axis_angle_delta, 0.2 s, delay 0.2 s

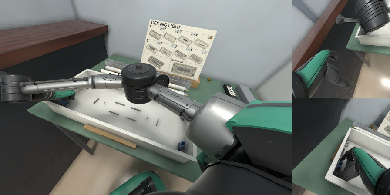R 616 102 40, 23 20 -95, 65 -76 0, 19, tips 16 24 124, 15 72 125, 7 44 66, -10 42 59, -22 41 53. L 461 285 141, 0 0 -100, -100 0 0, 96, tips 15 12 123, 21 -106 124, 4 -106 125, -13 -107 122, -28 -104 102. Base. Head -32 37. Camera 152 -46 426, 56 -42 -72, -52 -85 9

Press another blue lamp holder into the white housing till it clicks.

right position: -0.2 0.1 0.2; rotation: -0.63 -0.53 0.57 0.1; gripper: 2.9; thumb: -0.2 -1.0 0.0; index: 0.0 0.1 0.0; middle: -0.1 0.0 0.7; ring: 0.0 -0.1 0.5; little: 0.0 -0.1 0.5
left position: 0.0 0.0 0.0
base: 0.0 0.0 0.0
head: 0.1 0.1
